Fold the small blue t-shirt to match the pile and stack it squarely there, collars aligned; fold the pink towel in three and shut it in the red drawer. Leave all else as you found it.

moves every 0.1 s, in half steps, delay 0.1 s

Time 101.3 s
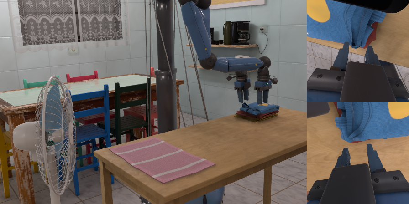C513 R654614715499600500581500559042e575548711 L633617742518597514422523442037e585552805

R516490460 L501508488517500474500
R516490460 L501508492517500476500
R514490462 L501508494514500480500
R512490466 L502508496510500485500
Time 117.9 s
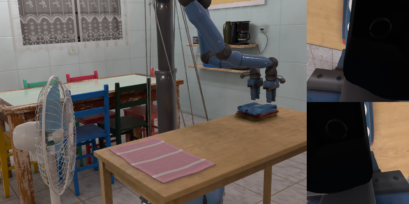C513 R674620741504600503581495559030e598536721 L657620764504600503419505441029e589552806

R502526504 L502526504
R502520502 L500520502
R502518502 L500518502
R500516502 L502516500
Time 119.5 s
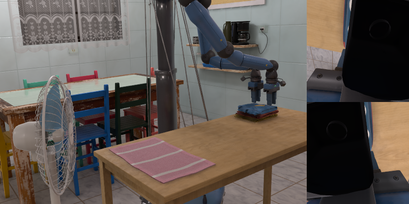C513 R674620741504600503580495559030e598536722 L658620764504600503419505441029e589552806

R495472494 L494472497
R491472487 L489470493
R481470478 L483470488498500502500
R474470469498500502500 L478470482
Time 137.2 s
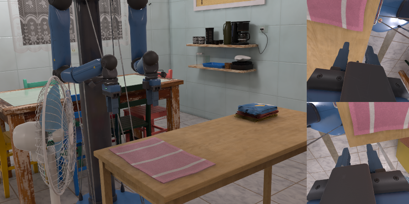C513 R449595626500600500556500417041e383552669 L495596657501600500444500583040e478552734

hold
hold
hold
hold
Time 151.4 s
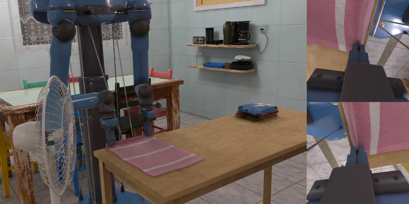C513 R441638636503600496557495418007e367586676 L486638668503600496443505582004e479586750

R479498532498500498500 L477498533496500498500
R485496524496500498500 L484496522
R490494515496500498500 L492494515496500498500
R495488507496500496500 L495488507496500496500
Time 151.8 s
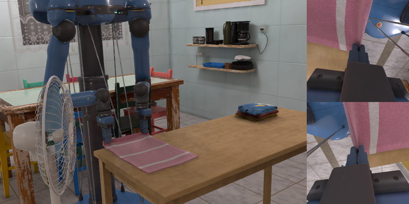C513 R436637643504600493556492418007e359584676 L482637674504600494443507582004e481584758

R498480502495500494500 L498480502493500495500
R500474500493500495500 L500474500493500495500
R500468500491500495500 L500468500491500495500
R504468496491500495500 L504468496491500493500
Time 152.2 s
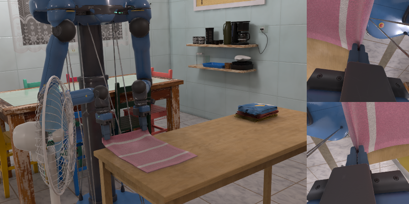C513 R436631643508599488556486418007e356582675 L482631675508599488444514581004e484582761

R507470489491500495500 L507470489491500493500
R512470481491500495500 L512470481491500493500
R515470472491500495500 L517470472491500495500
R519474470493500495500 L519474470493500495500
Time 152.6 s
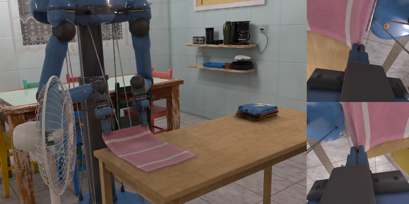C513 R438625640512598483555479419007e357583675 L483625671512598483444521580004e484583759

R519478470496500496500 L519478470496500496500
R519482468 L521482468
R520486466498500500500 L520486466498500498500
R522490465 L522490465
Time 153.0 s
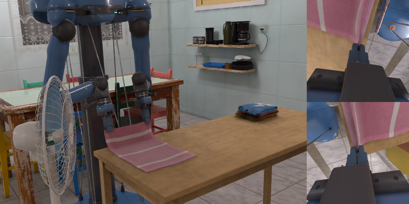C513 R442621633514597480555476420007e365585675 L488621664514597480445524580004e481586752

R522492463 L522492463
R522494463 L522494463
R522496463 L522494465
R522500465500500500500 L522500465502500502500
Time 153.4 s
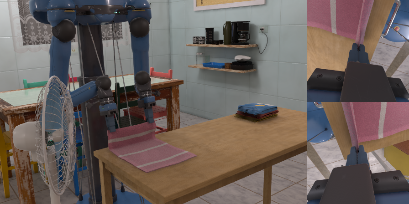C513 R447619625514597480555476420007e374588673 L493619657514597480445525580004e479588743

R520504466502500502500 L520504466504500502500
R520508466507500505500 L520510466506500503500
R520514466511500507500 L522514465509500507500
R521518468513500507500 L523518467511500509500
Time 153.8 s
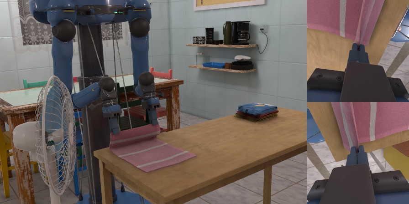C513 R452621617510598485556481419007e384590668 L498621648511598485444519581004e479590731

R521520470513500509500 L519520468513500509500
R519520472513500511500 L517520472513500509500
R515520474513500511500 L515520474513500509500
R513520476513500509500 L516520478515500510500
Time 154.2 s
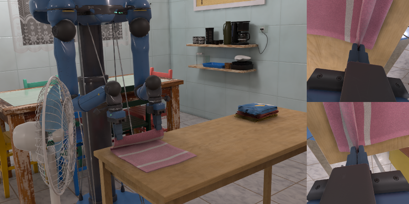C513 R456625611504600494557493418007e395590661 L502625642505600493443508582004e482590719

R514522478513500509500 L514522480515500510500
R512524481513500511500 L512524481515500510500
R512524483515500510500 L512526481515500510500
R512526483515500510500 L512526483515500510500
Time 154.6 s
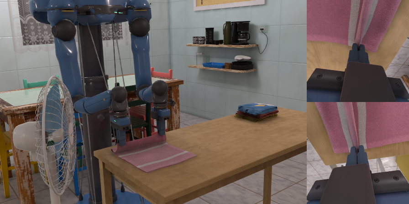C513 R459631606496600506557507418006e403589653 L505631637496600506443492582004e485589708

R510528485515500512500 L511528487515500510500
R509530487517500512500 L509530489517500512500
R507528489517500510500 L507528489517500512500
R503516494511500507500 L503516494511500507500
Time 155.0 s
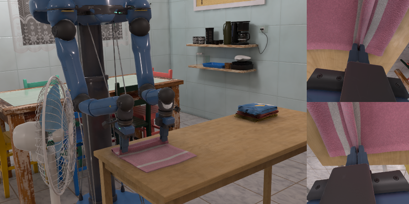C513 R461637603488598517556521420006e410586646 L507637634488598517444479580004e489586698

hold
R500500500
hold
hold
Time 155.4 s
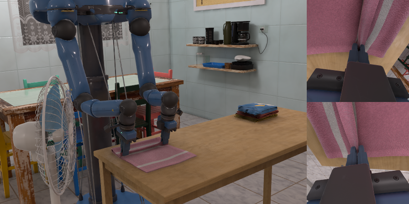C513 R461638603486597520555525420006e411586645 L507638634486597520445476580004e489586698

R502500496491500495516 L502502496493500495518
R503500494485500490524 L503502494485500490526
R503498494483500488500 L503500494483500488500
R505498493483500488528 L505498493483500488530
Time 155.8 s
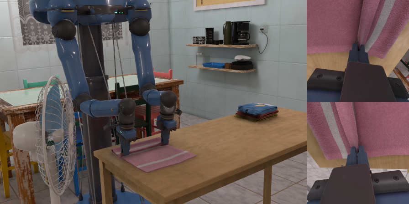C513 R462638601491599513556516419006e408587648 L508638633491599513444484581005e488587702

R505500491483500488500 L507500491483500490500
R507500489485500490515 L507500489485500490500
R509500489487500491500 L509500489487500489500
R511500487487500491500 L511500487487500491500
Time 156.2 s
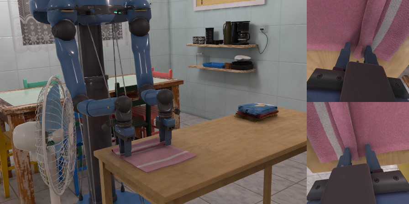C513 R463638599499600501557502418035e404588652 L509638631499600502443498582034e486588706

R510500485487500491500 L510500485487500491500
R512500483489500491500 L512500483487500491500
R512500483491500493500 L512502481491500493500
R512502481494500497503 L514502480494500497503
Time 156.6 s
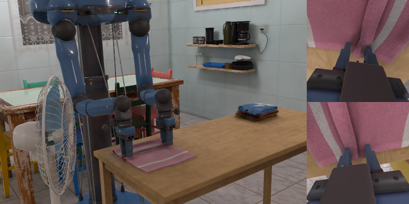C513 R466638596505600492557491418035e403589653 L511638628505600492443509582034e485589708

R514502480496500498500 L514500480496500498500
R514502480498500498504 L514502480498500498505
R514502480 L514502480
R514500480 L514500480
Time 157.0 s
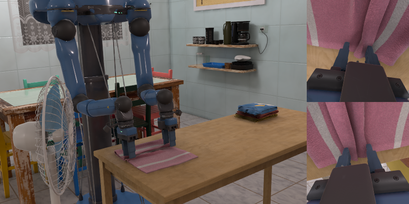C513 R469638592507599490556488418040e406588650 L514638623507599490444512582040e487588704

R516500478500500500500 L514502480
R516502478 L516502478500500500500
R517498476 L517498474502500500500
R517494474502500502500 L519494474502500502500
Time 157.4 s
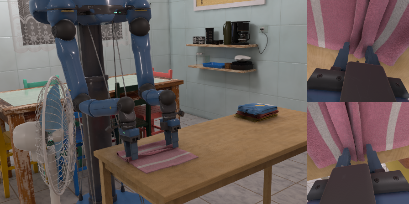C513 R472638587507599490556488418040e410587646 L518638618507599491444511582040e489586699

R521486472504500504500 L521488472502500502500
R523482469504500504500 L523482471504500504500
R523476469506500503500 L523476469507500505500
R521476472506500503500 L521474472506500503500
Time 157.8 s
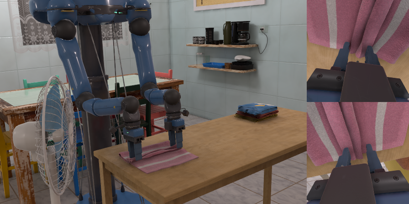C513 R477635581504600493557492418039e417583639 L522635613504600494443508582039e493583690

R514484482 L514484482504500502500
L506494495
hold
R500498502500500500500
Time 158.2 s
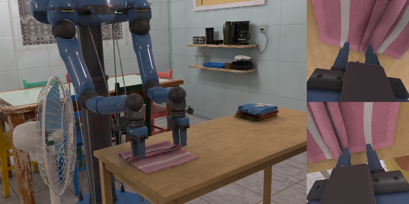C513 R479633578503600496557495418039e420581636 L525633609503600496443504582039e495581686

R500498500
hold
hold
hold
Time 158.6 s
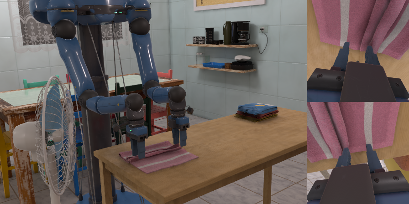C513 R479632578503600496557495418039e420581636 L525632609503600496443505582039e495581686

R509500489500500502500 L509500487
R517502476502500502500 L517502476502500502500
R523504469 L523504469
R523504469502500502500 L523504469502500502500
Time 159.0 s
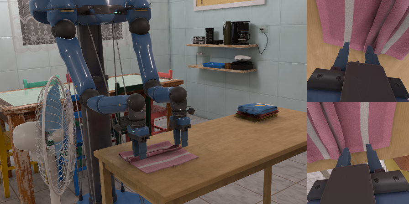C513 R481633575502600497557496418039e424578631 L527633606502600497443504582039e497578681

R521502472502500502500 L521502472502500502500
R521502472502500502500 L519502472502500502500
R521502472502500502500 L521502472502500502500
R519502474502500502500 L519502474502500502500
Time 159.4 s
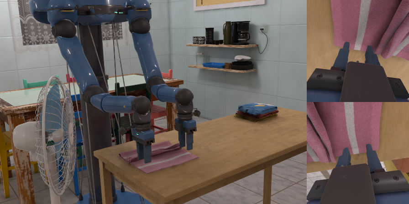C513 R486634568500600499557499418039e430571624 L532634599501600499443501582039e502571673

R512500485 L512500485
hold
hold
R498498502
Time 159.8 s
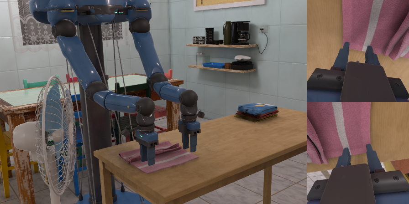C513 R489634565500600500557500418039e432569622 L534634596500600500443500582039e503569670

hold
hold
R491492513502500500497 L491492511500500500497
R483482528502500500494 L482482522500500500494
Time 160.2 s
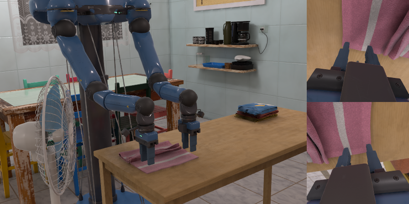C513 R488633566500600500557500418039e431570623 L533633597500600500443500582039e502570671

R478478535500500500500 L477478529
R476480537498500500491 L475480531500500500491
R476488537 L475488531
R478494535502500500496 L475494531502500500496
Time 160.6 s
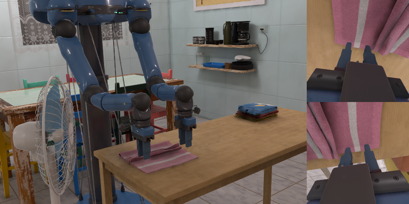C513 R483629574500600499557499418030e426576630 L528629604500600499443501582030e499576678

R478498537 L475498531
R476500537500500500497 L473500531500500500497
R474500539 L472500535
R474500541498500500496 L472500535498500500496
